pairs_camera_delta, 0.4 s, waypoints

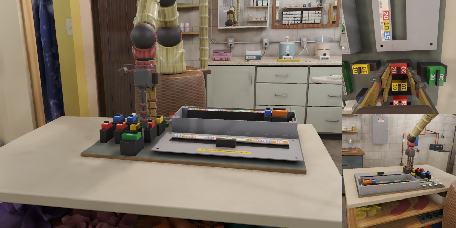R -79 21 1208, 3 97 25, -26 25 -93, 39. Camera 410, -3 -97 -25

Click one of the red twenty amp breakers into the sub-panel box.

position x=+59 y=-66 z=+4 rotation rx=-0.2 ry=+0.1 rz=+0.0 grip=-9
